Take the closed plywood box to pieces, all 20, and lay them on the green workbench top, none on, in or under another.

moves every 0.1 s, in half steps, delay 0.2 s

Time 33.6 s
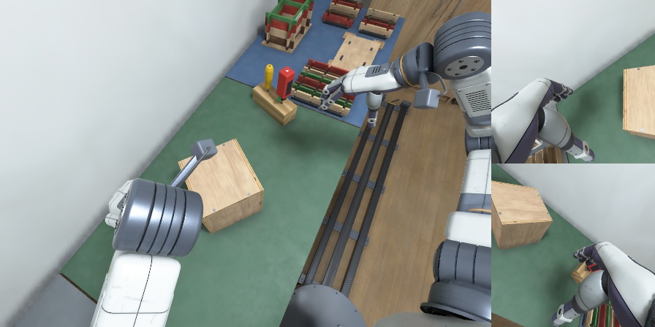C562 R556609339500600500413500549096t515488623i521606624m504606625r487607622l472604602e638616322 L455607281500600500587500451096t515512623i521394624m504394625r487393622l472396602e460585191

hold
R500496500 L500496500
R500484500e500484500 L500484500e500484500
R500466500e500466500 L500466500e500466500
R500450500e500452500 L500450500e500452500
R502440499e497446503 L502440499e501446502
R500442500e497444503 L502442499e501446502
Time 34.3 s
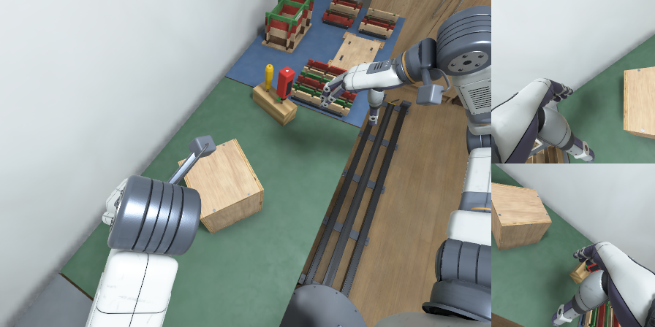C562 R556605339500600500413500549096t515488623i521606624m504606625r487607622l472604602e638610322 L455603281500600500587500451096t515512623i521394624m504394625r487393622l472396602e460579191

R500446500e498448501 L500444500e501446502
R500452500e500450500 L498450501e500450500
R500450500e500450500 L498450501e500450500
R500450500e500450500 L500452500e500450500
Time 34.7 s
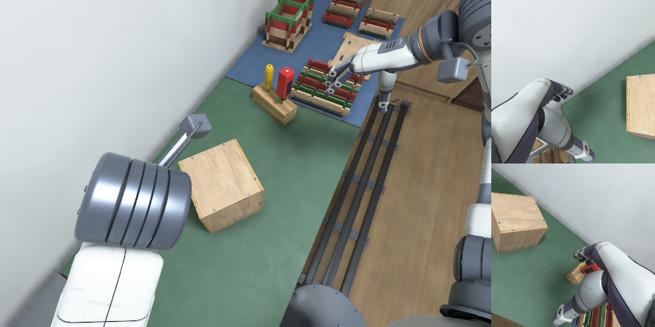C562 R556593339500600500413500549096t515488623i521606624m504606625r487607622l472604602e638600323 L455591281500600500587500451096t515512623i521394624m504394625r487393622l472396602e460569191

R500452500e500452500 L500452500e500452500
R500458500e503454497 L500458500e499454498
R500470500e506464495 L500470500e497464497
hold
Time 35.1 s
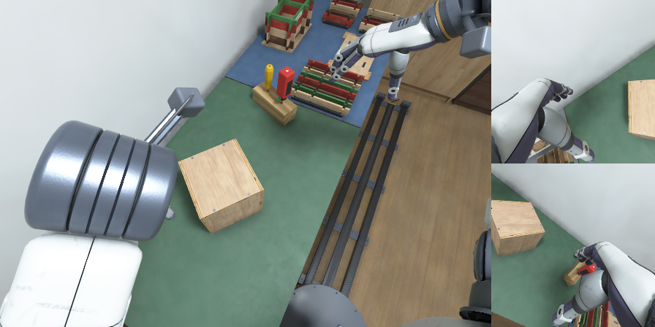C562 R556584339500600500413500549096t515488623i521606624m504606625r487607622l472604602e638591323 L455583281500600500587500451096t515512623i521394624m504394625r487393622l472396602e460560191

R500498500
hold
hold
hold
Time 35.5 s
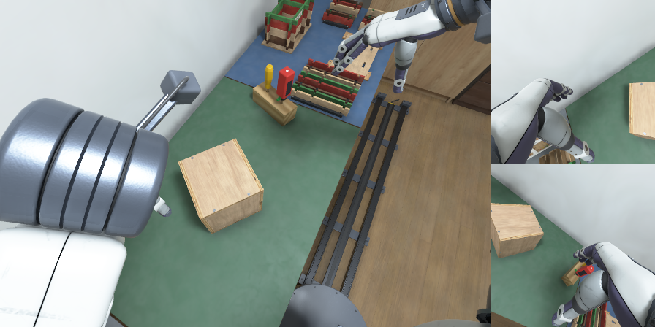C562 R556582339500600500413500549096t515488623i521606624m504606625r487607622l472604602e638589322 L455580281500600500587500451096t515512623i521394624m504394625r487393622l472396602e460558191

hold
B500495500
B500484500
B500469500
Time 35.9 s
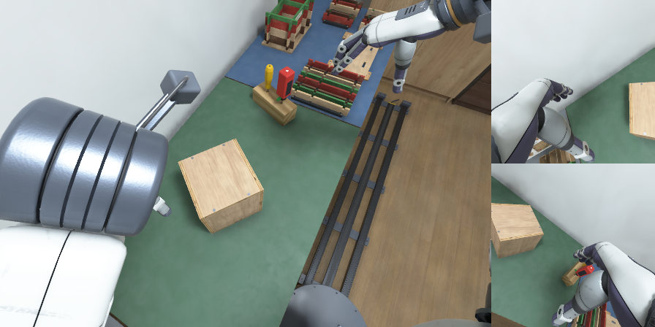C562 R556582339500600500413500549096t515488623i521606624m504606625r487607622l472604602e639589322 L455580281500600500587500451096t515512623i521394624m504394625r487393622l472396602e460558191

B500456501
B500445501
B500438501
B499436500
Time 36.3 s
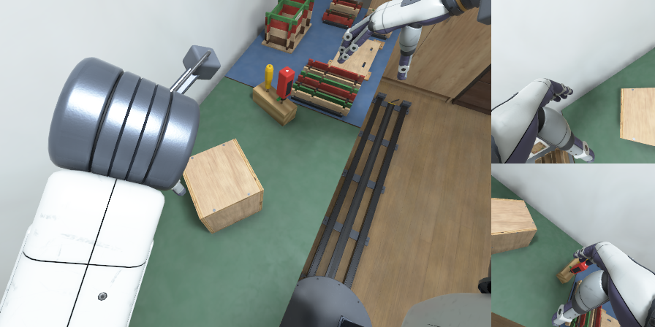C562 R564582353500600501413500549096t515488623i521606624m504606625r487607622l472604602e646589337 L463580295500600500587500451096t515512623i521394624m504394625r487393622l472396602e468558205

B499437500
B500443500
B500451501
B500463501
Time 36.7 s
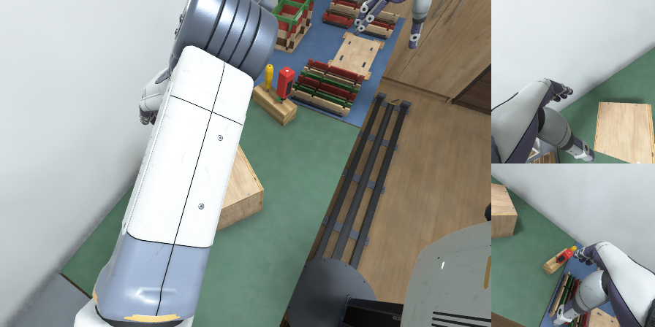C562 R577582376500600500413500549096t515488623i521606624m504606625r487607622l472604602e659589359 L476580318500600500587500451096t515512623i521394624m504394625r487393622l472396602e481558227

B500477500
hold
hold
hold
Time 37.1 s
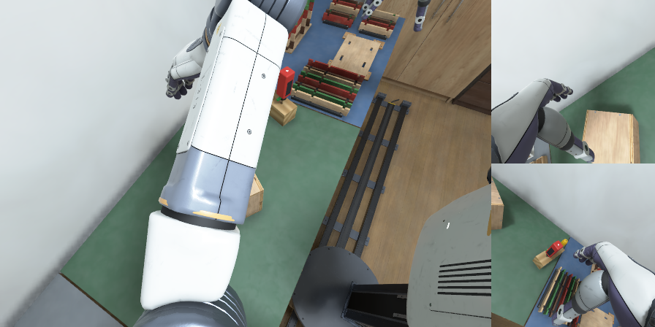C562 R583582386500600500413500549096t515488623i521606624m504606625r487607622l472604602e664589369 L482580328500600499587500451096t515512623i521394624m504394625r487393622l472396602e486558237

hold
hold
hold
hold
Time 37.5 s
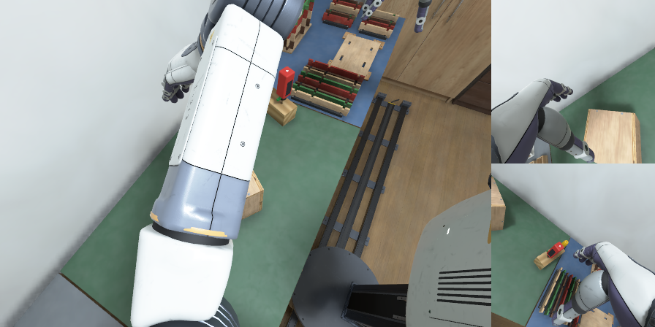C562 R581582384500600500413500549096t515488623i521606624m504606625r487607622l472604602e664589368 L480580326500600500587500451096t515512623i521394624m504394625r487393622l472396602e486558236

hold
hold
hold
hold
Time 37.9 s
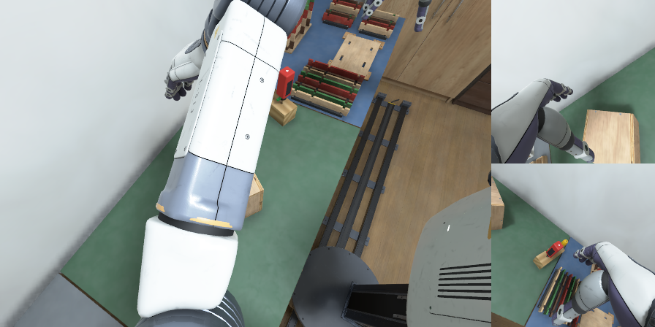C562 R582582385500600500413500549096t515488623i521606624m504606625r487607622l472604602e664589368 L481580326500600500587500451096t515512623i521394624m504394625r487393622l472396602e486558236

hold
hold
R498500501
R497502503498502501500
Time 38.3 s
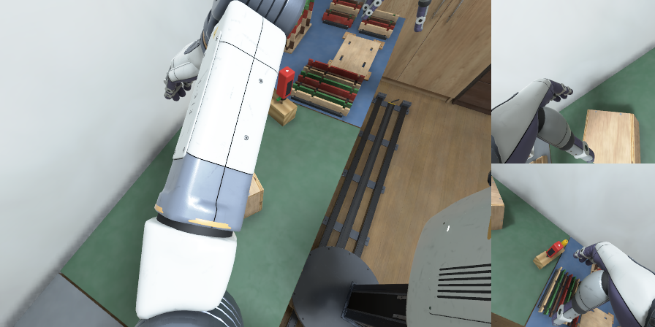C562 R582582385500600500413500549096t515488623i521606624m504606625r487607622l472604602e664589368 L481580327500600500587500451096t515512623i521394624m504394625r487393622l472396602e486558236

R495506507
R495510512497504503500e496510501
R492512515495504504500e494514502
R490514516495506504500e488514505
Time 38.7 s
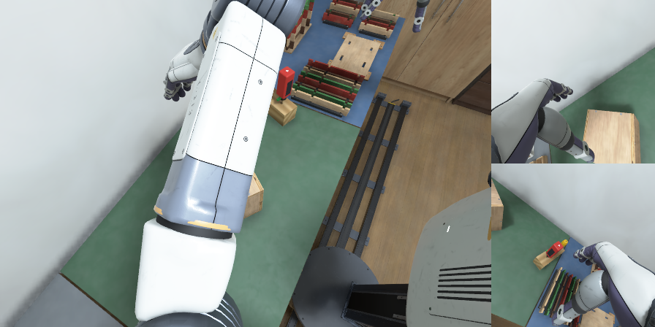C562 R581583386499600499413500550096t515488623i521606624m504606625r487607622l472604602e664589368 L481580326500600500587500451096t515512623i521394624m504394625r487393622l472396602e486558236

R487518519494506502500e493514504
R484520522493508504500e488514505
R481522524493508504500e488516505
R480526525493508504500e488520505
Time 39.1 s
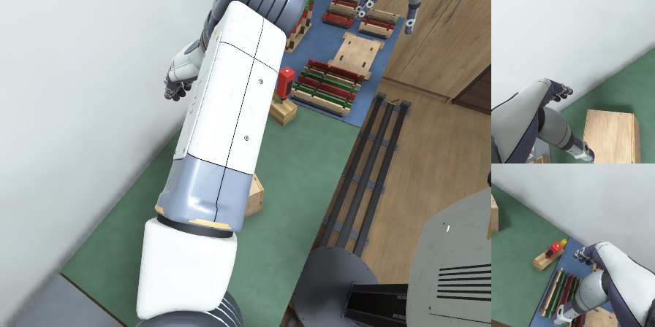C562 R579586389497600495416500554096t515488623i521606624m504606625r487607622l472604602e662592369 L481580327500600500587500451096t515512623i521394624m504394625r487393622l472396602e486558236

R477528525494508505500e484520506
R473530526493508504500e482522507
R470530526493508504500e477518510
R464532526493508504500e477520510
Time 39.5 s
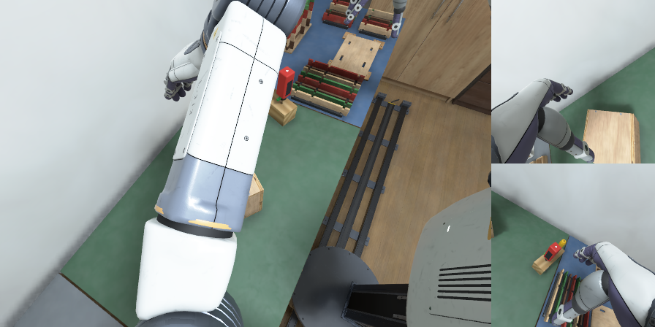C562 R574592395494599490419501559096t515488623i521606624m504606625r487607622l472604602e659595370 L481580327500600500587500451096t515512623i521394624m504394625r487393622l472396602e486558236

R461536523493508504500e474520509
R457536524494508502500e472520511
R456536522496506501500e466514513
R452536520496504501500e466516513
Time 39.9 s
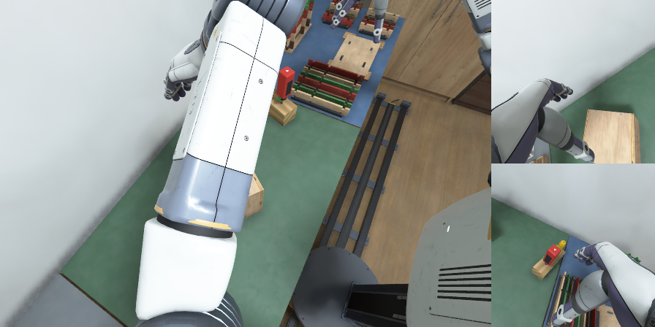C562 R567597398491599486422502562096t515488623i521606624m504606625r487607622l472604602e654599372 L481580327500600500587500451096t515512623i521394624m504394625r487393622l472396602e486558236

R449536517497504500500e462512514
R448534516e462510514
R446532514502504499500e464510513
R446530514502504499500e462504514
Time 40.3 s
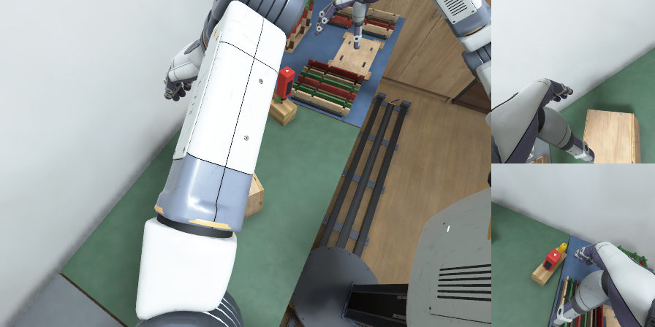C562 R558604402491598484423504564096t515488623i521606624m504606625r487607622l472604602e648601375 L481580327500600500587500451096t515512623i521394624m504394625r487393622l472396602e486558236

R448526513503504497500e459500514
R449524512505502496500e464496513
R451522511506502498500e464492513
R453520509507502496500e468490512
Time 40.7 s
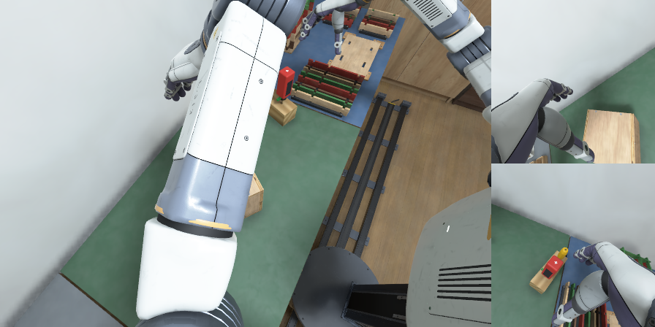C562 R548609405493599486425504566096t515488623i521606624m504606625r487607622l472604602e640601378 L481580327500600500587500451096t515512623i521394624m504394625r487393622l472396602e486558236

R457516511507502496500e468488512
R461512510507502496500e472484511
R464510510507502496500e474484509
R468508509509502495500e478484508
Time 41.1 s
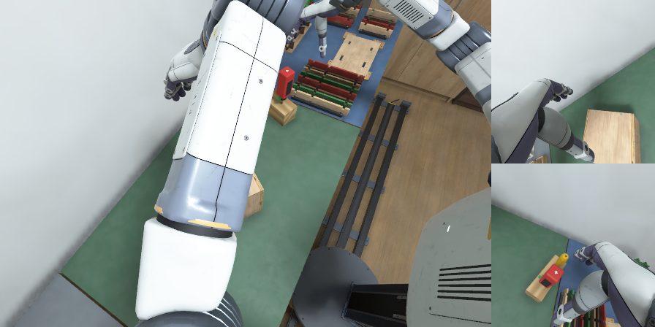C562 R539613407495599491426503567096t515488623i521606624m504606625r487607622l472604602e634599380 L481580327500600500587500451096t515512623i521394624m504394625r487393622l472396602e486558236

R471506509510502497500e475484508
R477506510509502498500e484486506
R479502510506500498500e484484506
R484502509506500498500e485488505
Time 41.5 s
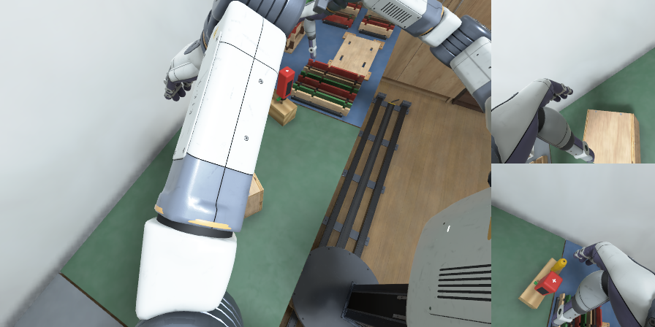C562 R533614409498600496427501568096t515488623i521606624m504606625r487607622l472604602e629596381 L481580327500600500587500451096t515512623i521394624m504394625r487393622l472396602e486558236

R488500508506500498500e490490503
R491502505506502498500e491494502
R494500505e498494501
hold
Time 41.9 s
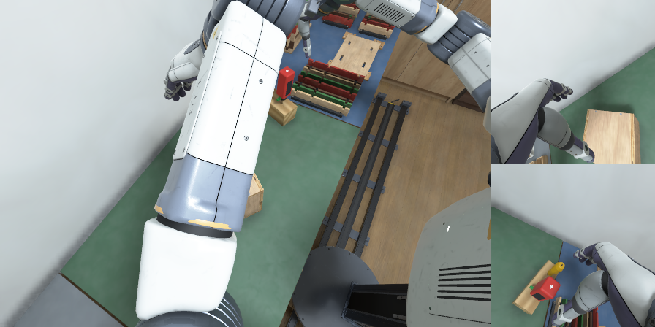C562 R531614411499600500427500568096t515488623i521606624m504606625r487607622l472604602e627594382 L481580327500600500587500451096t515512623i521394624m504394625r487393622l472396602e486558236

hold
hold
R499516498 L496508493503494495500
R499534498 L494516484506486489500
R499554498 L489526472508478482500
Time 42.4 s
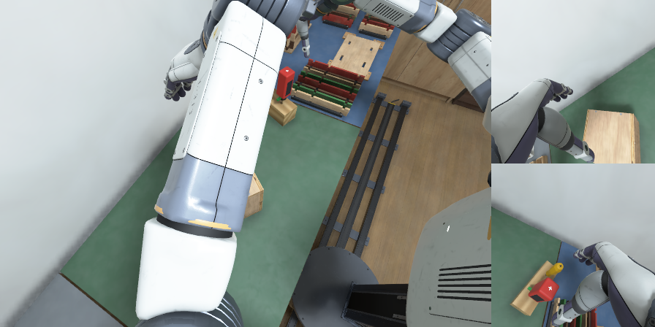C562 R531614411500600500427500568096t515488623i521606624m504606625r487607622l472604602e627593382 L481580327500600500587500451096t515512623i521394624m504394625r487393622l472396602e486558236

R500560500 L487532466510474478500
R500556500 L484536463510470475500
R500540500501500502500 L486538462512470474500
R500522500 L487538464512470474500
